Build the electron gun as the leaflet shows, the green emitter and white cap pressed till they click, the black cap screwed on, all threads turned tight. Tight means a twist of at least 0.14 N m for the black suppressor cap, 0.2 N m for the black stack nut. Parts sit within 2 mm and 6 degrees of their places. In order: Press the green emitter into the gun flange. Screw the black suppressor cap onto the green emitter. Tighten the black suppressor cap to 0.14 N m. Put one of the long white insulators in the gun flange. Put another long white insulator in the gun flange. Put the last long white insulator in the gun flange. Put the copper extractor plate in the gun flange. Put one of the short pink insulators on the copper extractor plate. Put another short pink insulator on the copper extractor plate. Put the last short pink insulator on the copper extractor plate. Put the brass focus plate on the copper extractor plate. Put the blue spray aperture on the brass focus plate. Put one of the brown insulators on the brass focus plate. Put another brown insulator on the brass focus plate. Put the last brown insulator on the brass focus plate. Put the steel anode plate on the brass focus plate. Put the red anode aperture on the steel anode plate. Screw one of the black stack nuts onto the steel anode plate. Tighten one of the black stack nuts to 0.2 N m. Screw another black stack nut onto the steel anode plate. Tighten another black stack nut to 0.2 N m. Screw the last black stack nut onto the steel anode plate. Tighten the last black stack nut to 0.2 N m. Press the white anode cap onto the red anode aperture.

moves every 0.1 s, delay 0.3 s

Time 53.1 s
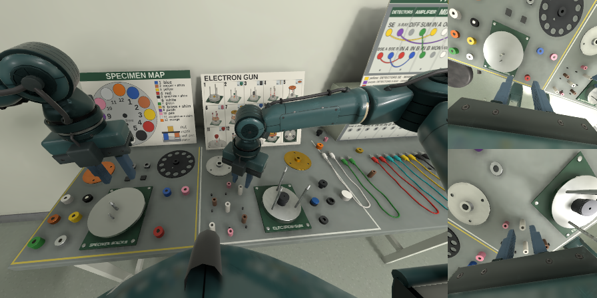C542 R510602323499600499586501450030e582529311 L439571304501600500597499524040e374519267

R500513500
R500508500
hold
R500500500
R500499500500500500470
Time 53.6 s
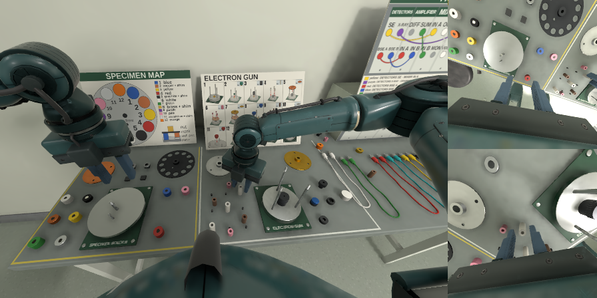C542 R510609323500600499586500450030e581533312 L439571304501600500597499524040e374519267

R500500500
hold
hold
hold
hold
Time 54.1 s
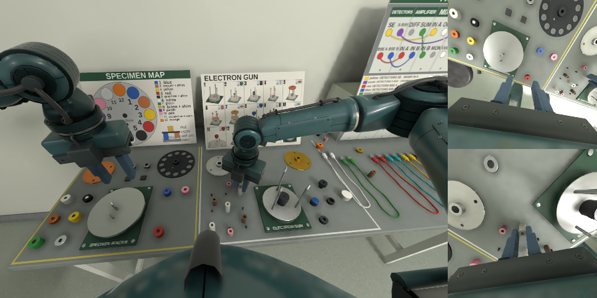C542 R510609323500600499586500450014e581533312 L439571304501600500597499524040e374519267

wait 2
R501492500
R504481499
R512468495e515481491
R521460491e525477485
R529457488e533478479
R534460486
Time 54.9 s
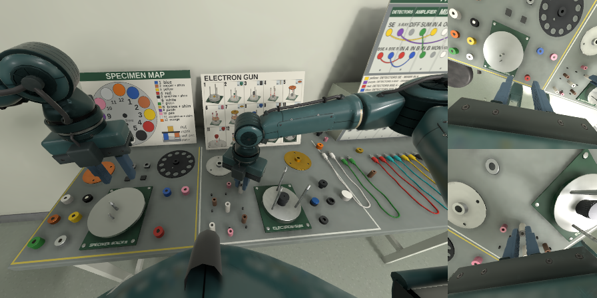C542 R511605323500600499586500450014e582531312 L439571304501600500597499524040e374519266

R538464485500501500500
R541467484
R542470483
R542474483
R537481485
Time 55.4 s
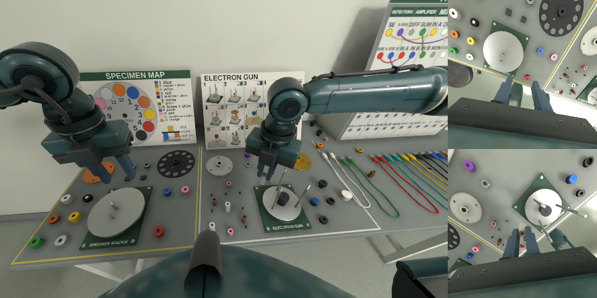C542 R526584317499600500586501449013e599522300 L439571304501600500597499524040e374519266

R530488488499501499500
R521495492
R512501496
R505502498
hold
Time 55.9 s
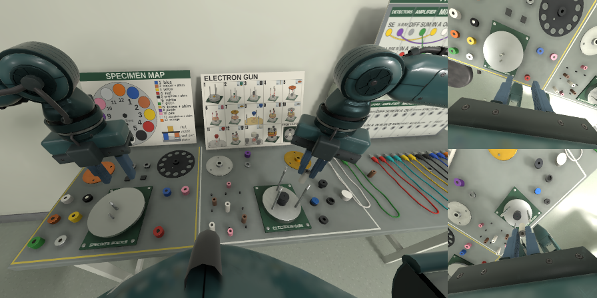C542 R546572309499600500586501449013e616523282 L439571304501600500597499524040e374519267

R500500500
hold
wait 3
R500502500
R500503500
R500504500
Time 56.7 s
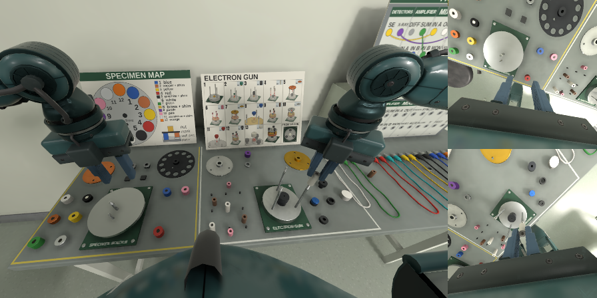C542 R549573307499600500586500448013e618524279 L439571304501600500597499524040e374519266

R499504500
R500504500
R500504500
hold
R500501500
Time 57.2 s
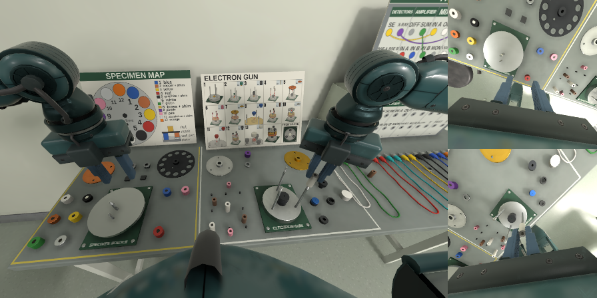C542 R549574307499600500586500448014e618525280 L439571304501600500597499524040e374519267

hold
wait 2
R500507500
R500517500e502502499
R500530500
R500538500
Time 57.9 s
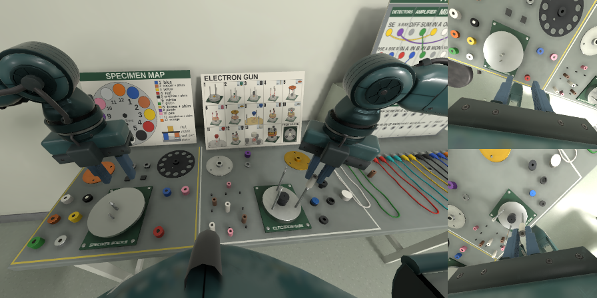C542 R549575308499600500586500448013e618525280 L439571304501600500597499524040e374519267

R500542500
R500539500500499501500
R500531499
R500523500
R500514500
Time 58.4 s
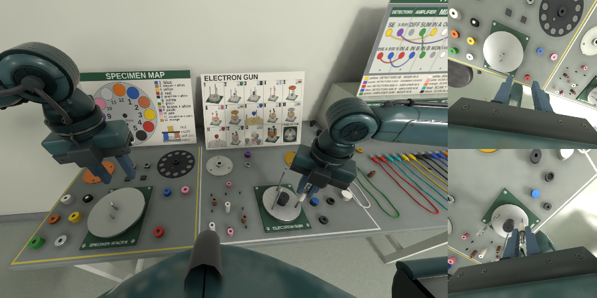C542 R549593307500600499586500448013e619530281 L439571304501600500597499524040e374519266

R499508500500500500510
R500503500
hold
hold
hold
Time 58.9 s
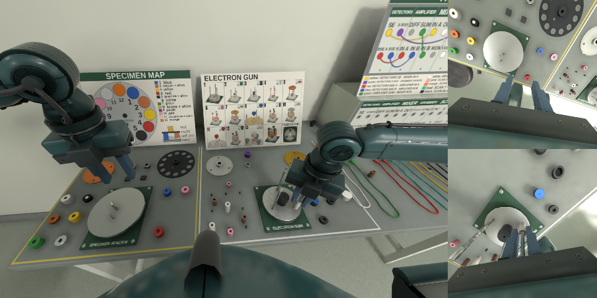C542 R549603307499600499586500449021e619534282 L439571304501600500597499524040e374520267

hold
R500493500 L503496500
R500485501 L507492499
R501479507500498500500e498489500 L520496496500499500500
R502476514500494500500 L533504492500499500497
R508471524500490500500 L543512490
R515467531500486500500 L547517490500499500500
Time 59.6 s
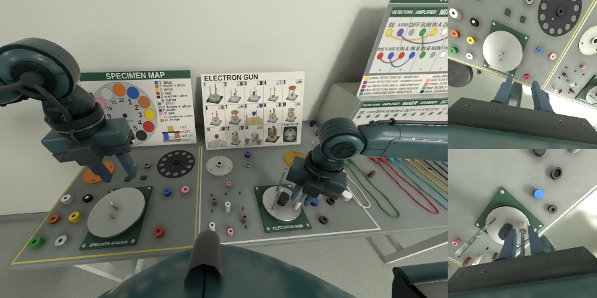C542 R549600307499600499586500449023e619533281 L441569304501600500597499524040e375519267

R523465532500485500500 L547521490e536492534
R528466529500485499500 L546523490500499499496
R532468523500486499500 L544525490500499499500
R533472517500486500500 L543529491
R531481506500488500500 L540532492500499500500
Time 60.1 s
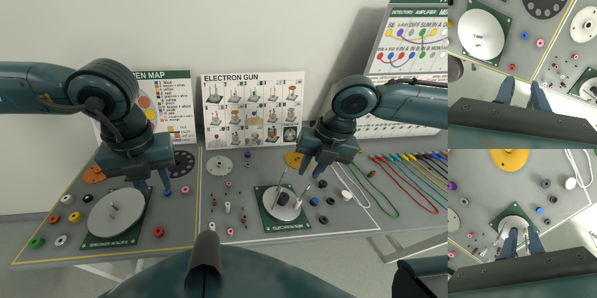C542 R555584320499600499594501466023e619528280 L462576299500600500597500526037e389514283

R525490496501491499500 L535533492500499500497
R515497491501494499500 L527532494e532512517
R506501490500496500500 L518529496
R501502494 L509521498
R500501498 L503513499500499499500
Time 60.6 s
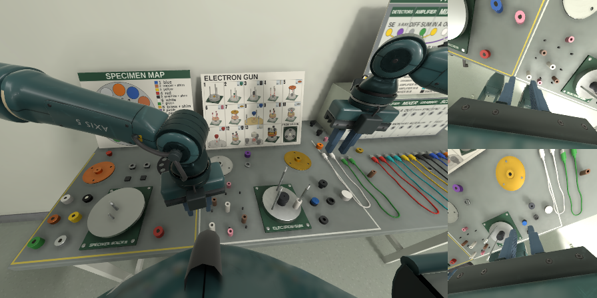C542 R571572326499600499599501488023e623529273 L484591294499600500596501527030e411518299

L500506500
hold
hold
hold
hold
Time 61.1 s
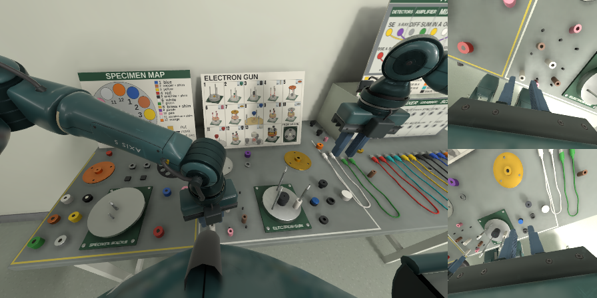C542 R573572324499600500600501492023e624530270 L489601293500600500596500529030e418522302

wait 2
L500505500
L500509500
L500513499
L500515499
L500513499
L500508500
hold
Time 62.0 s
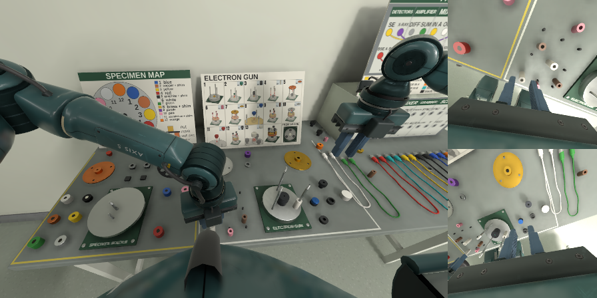C542 R573572324499600499600501492023e624530270 L489604293500600500596500528030e418524303

hold
hold
L500500500500501500470
hold
hold
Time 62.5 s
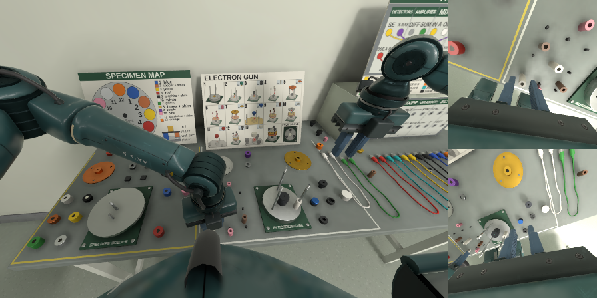C542 R573572324499600499600501492023e624530270 L489608293500600500596500529030e419527304

hold
hold
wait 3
L500492501
L501482502
L505468505500499500500
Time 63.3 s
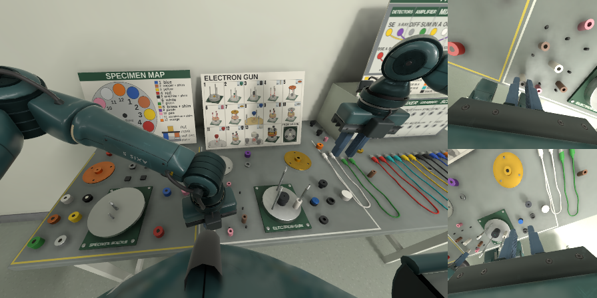C542 R573572324499600499600501492023e624530270 L489608293500600500596500528014e419527304

L510457510
L515453514e507475495
L519454517500500500500
L521457519
L522461520
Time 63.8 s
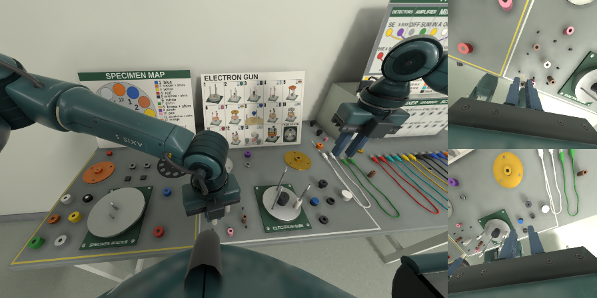C542 R573572324499600499600501492023e624530270 L491595295500600500596500529014e419520302

L519469518
L516477515
L511488510
L507496507
L503500503
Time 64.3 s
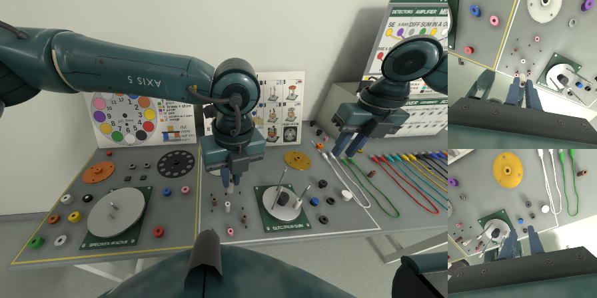C542 R573572324499600499600501492023e624530270 L501574304500600499596500528014e426511301

L501500501
L500500500501500500500
hold
hold
hold
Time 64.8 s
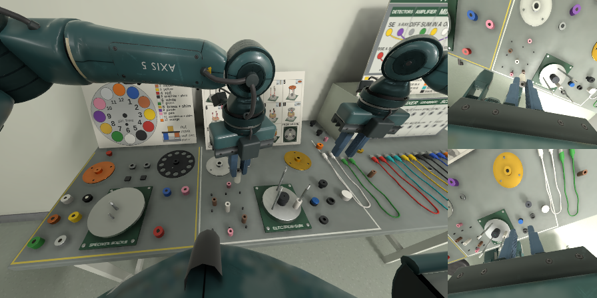C542 R573572324499600499600501492023e624530270 L505571308500600499596500528014e430511301

B501496500
B503490500
B505483499
B507477499
B508472499
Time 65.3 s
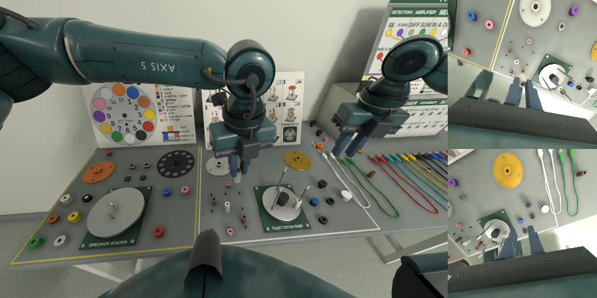C542 R573572324499600500600501492023e624530270 L505571308501600500596499528014e430511301

B510468499
B510466499
B511465499
B510466499
B509468499
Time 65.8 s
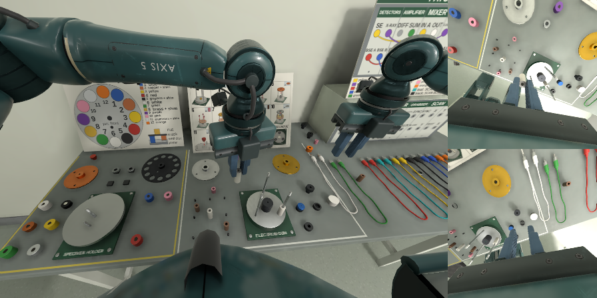C542 R573572324499600500600501492023e622530270 L505571308500600500596499528014e428511300

B508472499
B507478499
B505484500
B503491500
hold
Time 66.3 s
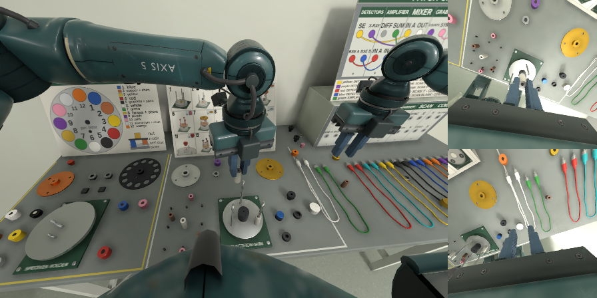C542 R573572324499600499600501492023e623530270 L505571308500600500596500528014e428510301

hold
hold
hold
hold
L500496500
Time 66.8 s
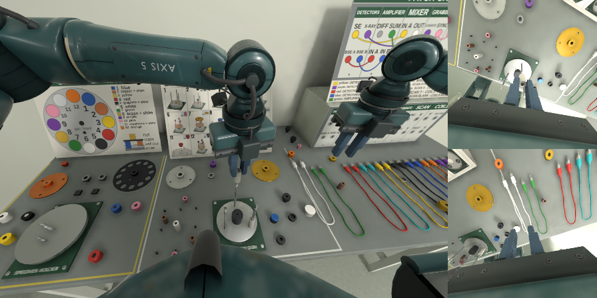C542 R573572324499600499600501492023e624530270 L505571308500600500596500528014e430510301

L500494500
L499497499
L499503498
L499507499
L499507500499500500500
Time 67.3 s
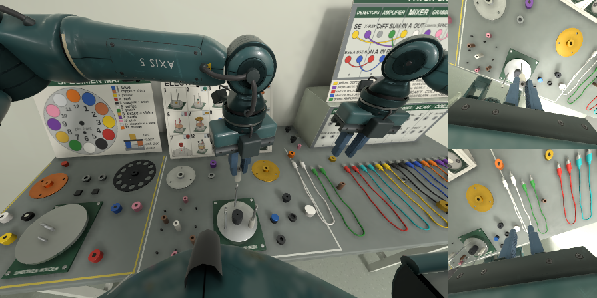C542 R573572324499600499600501492023e624530270 L505569308500600500596499528014e430510301

hold
L500501500
hold
hold
hold
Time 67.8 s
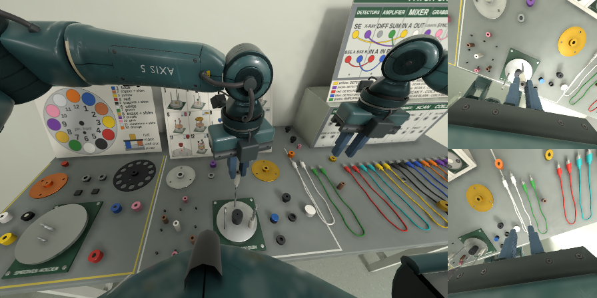C542 R573572324499600499600501492023e624530270 L504572307500600499596500528014e429511301

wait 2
L501502500
L501503501
L501504501
L501503500
L500504500
L500504500
L500503500
hold
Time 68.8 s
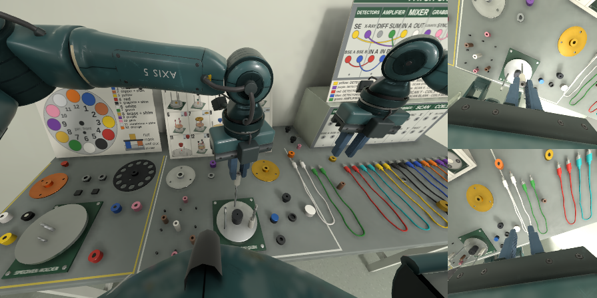C542 R573572324499600499600501492023e624530270 L505573307500600499596500528014e430512302

hold
hold
hold
L500507500
L500516500
L500529500
